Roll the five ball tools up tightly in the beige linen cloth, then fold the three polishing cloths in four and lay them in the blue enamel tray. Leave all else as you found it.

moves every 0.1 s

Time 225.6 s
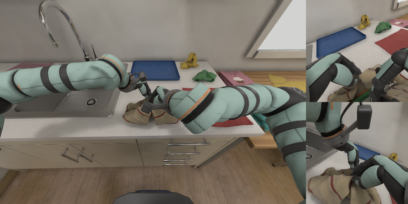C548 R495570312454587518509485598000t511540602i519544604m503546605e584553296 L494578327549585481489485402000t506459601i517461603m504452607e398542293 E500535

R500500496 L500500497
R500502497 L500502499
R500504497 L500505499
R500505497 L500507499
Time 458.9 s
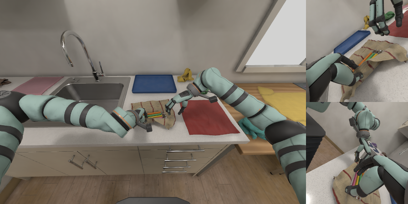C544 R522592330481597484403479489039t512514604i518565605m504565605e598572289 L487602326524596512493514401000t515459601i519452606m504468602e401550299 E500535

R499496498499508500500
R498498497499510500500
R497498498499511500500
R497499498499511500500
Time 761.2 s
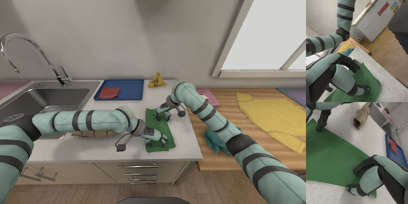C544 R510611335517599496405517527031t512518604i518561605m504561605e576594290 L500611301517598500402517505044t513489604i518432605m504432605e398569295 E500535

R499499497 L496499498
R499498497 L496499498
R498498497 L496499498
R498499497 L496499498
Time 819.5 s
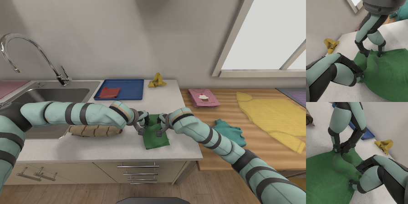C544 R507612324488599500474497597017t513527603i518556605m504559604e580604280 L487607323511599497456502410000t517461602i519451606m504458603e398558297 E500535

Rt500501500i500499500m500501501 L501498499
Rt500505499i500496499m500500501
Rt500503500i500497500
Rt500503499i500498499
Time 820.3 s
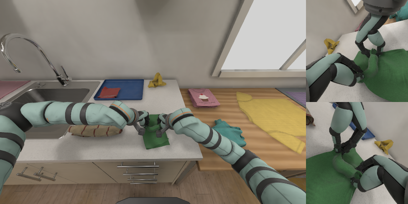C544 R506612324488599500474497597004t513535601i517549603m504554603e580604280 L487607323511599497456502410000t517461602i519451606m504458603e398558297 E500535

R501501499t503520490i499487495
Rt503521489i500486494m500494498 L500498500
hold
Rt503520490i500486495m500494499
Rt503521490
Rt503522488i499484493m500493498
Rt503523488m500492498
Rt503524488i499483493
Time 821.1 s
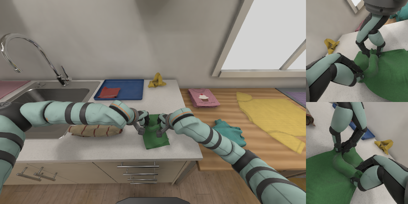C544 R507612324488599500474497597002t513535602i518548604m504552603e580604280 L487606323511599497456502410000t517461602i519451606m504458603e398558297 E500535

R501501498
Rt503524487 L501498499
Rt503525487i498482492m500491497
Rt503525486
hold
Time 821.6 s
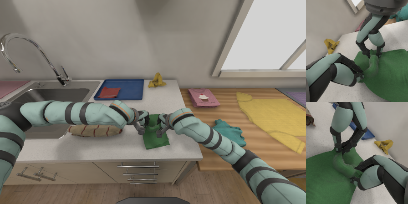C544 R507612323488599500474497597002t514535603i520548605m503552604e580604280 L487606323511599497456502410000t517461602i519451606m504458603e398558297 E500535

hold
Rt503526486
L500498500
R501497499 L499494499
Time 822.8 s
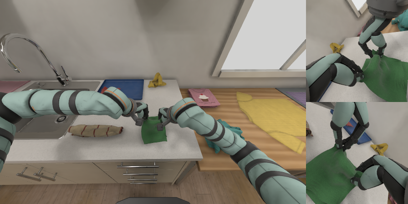C544 R507600323488599499474498597001t512536603i517549605m504549603e579598286 L486593323511599497456502410000t517461602i519451606m504458603e397549296 E500535

R501481499 L500481498
R500482499 L500481499
R500482499 L500481499
R500481499 L500481499
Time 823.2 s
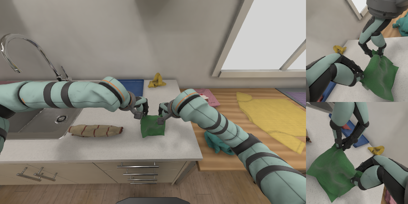C544 R507593323488599499474498597001t512536603i517549605m504549603e579592290 L486585323511599497456502410000t517461602i519451606m504458603e397544296 E500535

R500481499 L500481499
R501481499 L500481499
R501483499e499488507 L500482499
R500489498 L500488499
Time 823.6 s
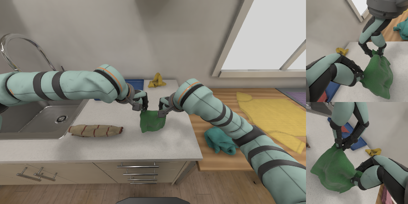C544 R507585323488599499474498597001t512536603i517549605m504549603e579584294 L486578323511599497456502410000t517461602i519451606m504458603e397538295 E500535

hold
hold
hold
hold
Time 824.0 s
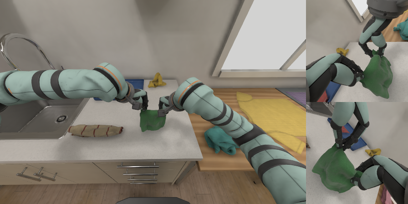C544 R507585323488599499474498597001t512536603i517549605m504549603e579584294 L486577323511599497456502410000t517461602i519451606m504458603e397538295 E500535

hold
hold
hold
hold
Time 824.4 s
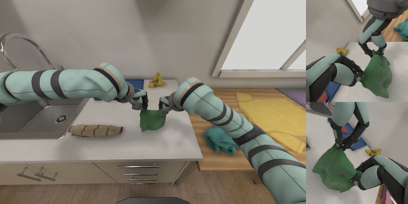C544 R507585323488599499474498597001t512536603i517549605m504549603e579584294 L486577323511599497456502410000t517461602i519451606m504458603e397538295 E500535

hold
hold
R501497509502500500500 L500497508502499499500
R501496518504499500500 L500496518503497499500
R500495521504499501500 L500495522504496499500
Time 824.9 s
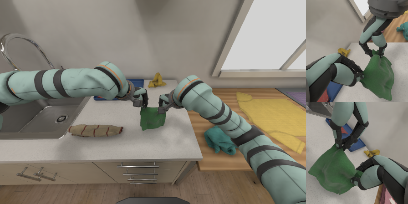C544 R507584327489599502474495596001t512536603i517549605m504549603e578585294 L486577327512599500458505409000t517461602i519451606m504458603e398539296 E500535

R500495521504500501500e490510498 L500495522504496499500
R500495520504500501500 L500495521504496499500
R501495520504500501500 L500495520504496499500
R500495520505500501500 L500495520504497499500
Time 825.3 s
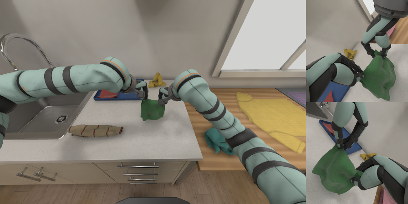C544 R507583336487599506473491596000t512536603i517549605m504549603e575588294 L487575336513599505463510407000t517461602i519451606m504458603e399540297 E500535

R500495520505499500500 L500495520504497498500
R501496520504499500500 L500495521504496498500
R501495520504500501500 L500496521504496499500
R501495520505500501500 L500496521505496499500
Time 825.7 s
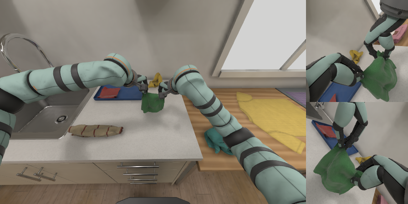C544 R507582346487598512472485595000t512536603i517549605m504549603e573588295 L487574346515598511469515406000t517461602i519451606m504458603e402541298 E500535

R500495519504500501500 L500495519504496499500
R500496511 L500496511
L500497502502500500500
R500498498501500500500
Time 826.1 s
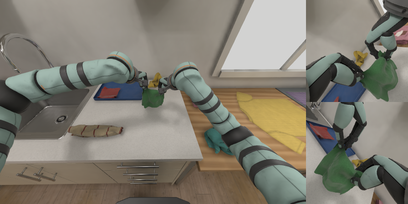C544 R507580353486598516472481594000t512536603i517549605m504549604e572587295 L487573353515598516472520406000t517461602i519451606m504458603e403542299 E500535

hold
hold
R501499499
hold
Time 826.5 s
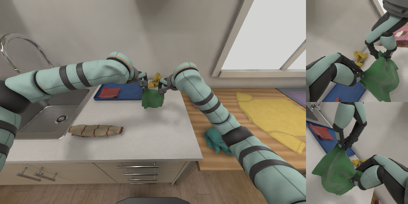C544 R507580353486598516472480594000t512536603i517549605m504549604e572587295 L487573353515597517472520406000t517461602i519451606m504458603e403542299 E500535

R501499499
hold
hold
hold
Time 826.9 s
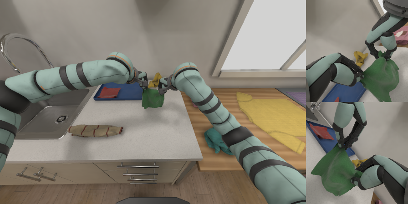C544 R508581353486598516472480594000t512536603i517549605m504549604e572587295 L487573353515597517472520406000t517461602i519451606m504458603e403542299 E500535

B500505500
B501517500
B502532499
B502544499
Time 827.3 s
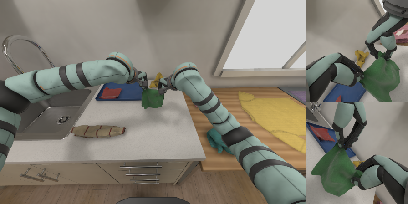C544 R506581353485597516473480594000t512536603i517549605m504549604e568587295 L486573353514598517472520406000t517461602i519451606m504458603e399542299 E500535

B502551500
B502552500
B502546499
B502536499
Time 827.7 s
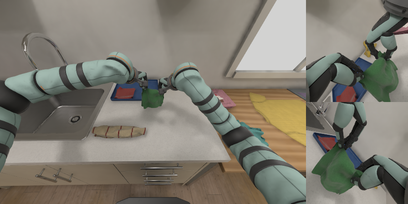C544 R508580353486598516472480594000t512536603i517549605m504549604e572587295 L487573353516597516472520406000t517461602i519451606m504458603e403542299 E500535

B501521500
hold
hold
hold
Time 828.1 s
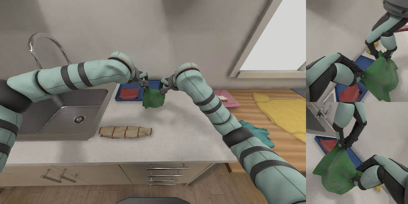C544 R509581353486598516473480594000t512536603i517549605m504549604e573587295 L488573353515597516472520406000t517461602i519451606m504458603e404542299 E500535

hold
hold
hold
hold
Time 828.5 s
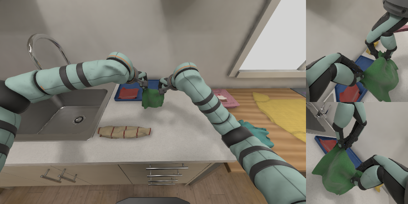C544 R508581353486598516472480594000t512536603i517549605m504549604e572587295 L487573353515597517472520406000t517461602i519451606m504458603e404542299 E500535

hold
hold
hold
hold
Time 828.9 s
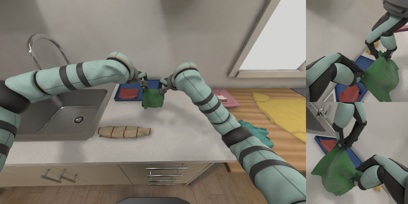C544 R507581353486598516472480594000t512536603i517549605m504549604e572587295 L487573353515597517472520406000t517461602i519451606m504458603e403542299 E500535

hold
hold
hold
hold
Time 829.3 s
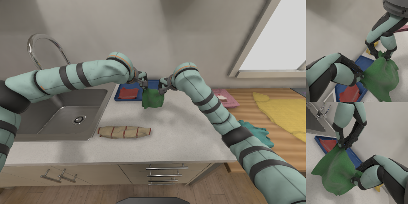C544 R508581353486598516472480594000t512536603i517549605m504549604e572587295 L487573353515597517472520406000t517461602i519451606m504458603e403542299 E500535

hold
hold
hold
R499499512502500500500 L499499512502500500500
R499499526504500500500 L499499526504500500500
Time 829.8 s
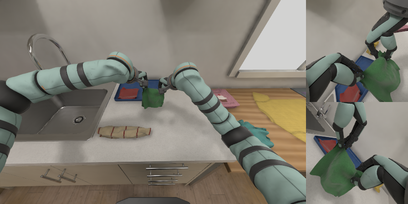C544 R508581354486598517472480594000t512536603i517549605m504549604e571587295 L487573354515597517472521406000t517461602i519451606m504459603e404543300 E500535

R499500531505500500500 L499500531505500500500
R499500531505500500500 L499500530505499500500
R499499529505500500500 L499499529505499500500
R499499529505500501500 L499499529505500500500
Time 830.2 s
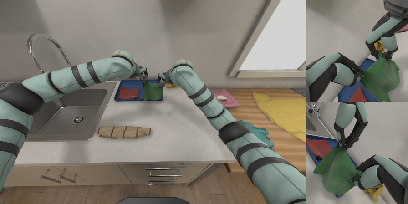C544 R507581369486596523472474592000t512536603i517549605m504549604e568584297 L486573370515596524473527408000t517461602i519451606m504459603e408546302 E500535

R499499530506499501500 L499499530505500500500
R499499530506499500500 L499499530506500499500
R499500529506500500500 L499500529506500499500
R500502528507500500500 L499502529507500500500
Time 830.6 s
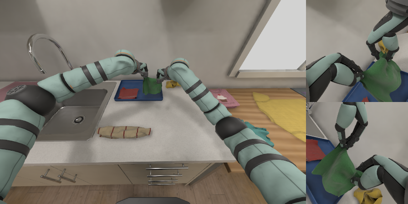C544 R507582382486595529471468590000t512536603i517549605m504550604e565580300 L486574382515594530473533410000t517461602i519451606m504459603e414549304 E500535

R500502528507500500500 L500502528507500500500
R500502528507500501500 L501502528507499500500
R500501528507500501500 L500502528507499500500
R501501528507500500500 L500502528507500500500
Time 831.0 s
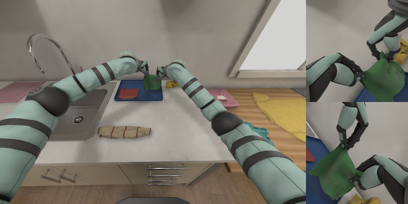C544 R507583395485591538471459587000t512536603i517549605m504550604e560576301 L486575395515591538473541413000t517461602i519451606m504459603e422552306 E500535

R501502528507501500500 L500501528508500500500
R499502526507501500500 L500502526507500500500
R499502518506500500500 L500503518506500500500
R500503510504500500500 L500503511
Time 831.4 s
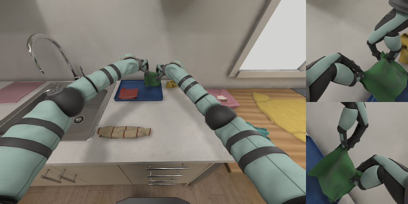C544 R507585408486587547472451582000t512536603i517549605m504550604e553570303 L486577409516587547473550418000t517461602i519451606m504459603e432554307 E500535

R500503507503500500500 L500504507503500500500
R500504506503500500500 L501504506503500500500
R501504506503500500500 L500504506503499500500
R501504505503500500500 L500504505
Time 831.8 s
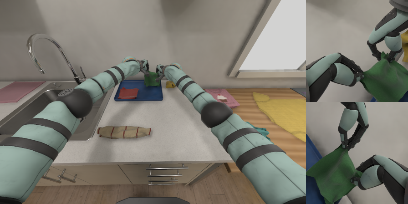C544 R507588413486585550471448580000t512536603i517549605m504550604e548566304 L487580413515585551473553419000t517461602i519451606m504459603e438555307 E500535

R500504499 L500505499501500500500
R501504493500500500500 L499504493
R501503491499500500500 L499504491
R501503491 L500504491
